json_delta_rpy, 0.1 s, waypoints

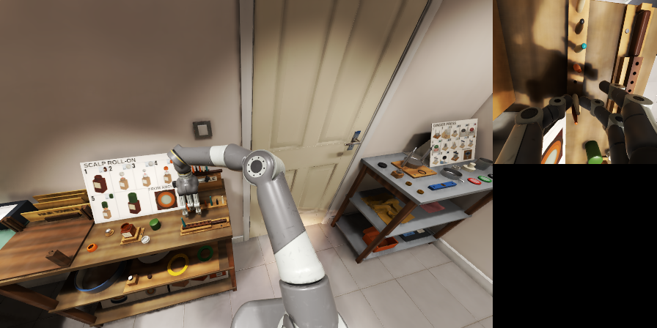R 591 376 50, -9 -1 -100, -99 -13 9, 9, tips 0 -16 176, 30 53 184, 0 17 178, -30 54 184. Base. Camera 27 150 720, 79 -7 -61, -8 -100 0

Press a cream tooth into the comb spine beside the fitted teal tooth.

{"arm": {"position": {"x": -3.7, "y": -0.3, "z": 43.9}, "rotation": {"roll": 0.1, "pitch": -0.3, "yaw": -0.4}, "grip": 0.05, "thumb": {"thumb_x": 0.0, "thumb_y": 1.4, "thumb_z": -0.2}, "index": {"index_x": 0.0, "index_y": 0.2, "index_z": 0.0}, "middle": {"middle_x": 0.0, "middle_y": -0.9, "middle_z": -0.3}, "ring": {"ring_x": 0.0, "ring_y": -0.4, "ring_z": 0.0}}}
